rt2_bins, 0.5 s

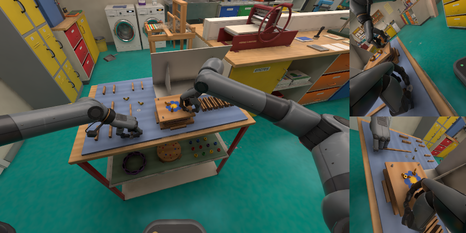R 575 -81 81, -15 -20 -97, 61 75 -25, 5, tips 17 31 108, 25 59 110, 6 45 64, -14 43 56. L 483 193 11, 0 0 -100, -26 96 0, 5, tips 17 -30 107, 25 -59 109, 6 -44 63, -13 -42 57. Base. Head 0 47. Camera 130 -1 522, 68 -1 -73, -1 -100 0

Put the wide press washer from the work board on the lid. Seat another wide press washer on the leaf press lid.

0 129 129 126 132 124 128 255 128 128 128 128 128 128 128 128 128 128 128 128 128 128 128 128 128 128 255 128 128 128 128 128 128 128 128 128 128 128 128 128 128 128 128 128
